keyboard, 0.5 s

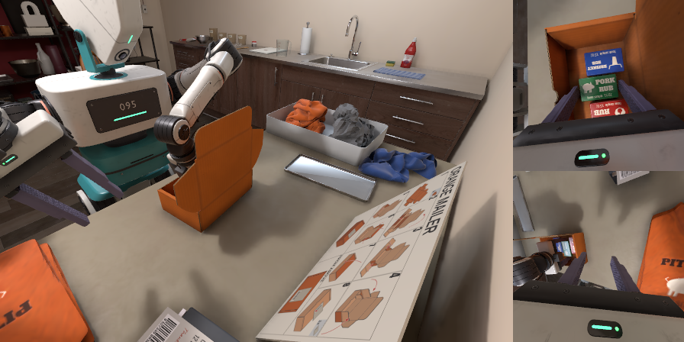R -277 297 314, 27 91 33, -69 42 -59, 60. L -135 473 562, 19 94 29, 83 0 -55, 96. Base. Camera 495, 1 57 82, 100 -2 0

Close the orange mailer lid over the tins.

R> d24 r34 w30 i2 q2 l2 x14 L> d6 r85 w10 k1 e4
